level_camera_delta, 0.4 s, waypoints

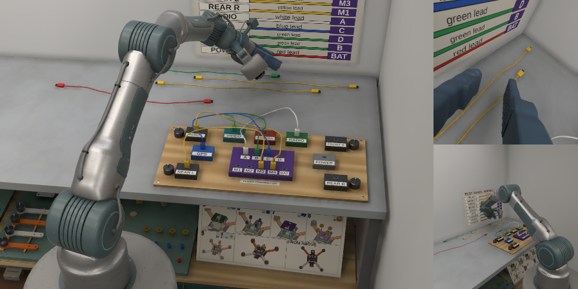R 142 1088 1628, 76 62 21, 33 -9 -94, 36. Base. Camera 1964, -2 65 76, 100 3 0

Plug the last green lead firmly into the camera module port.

R509547551511495469500 B500500500
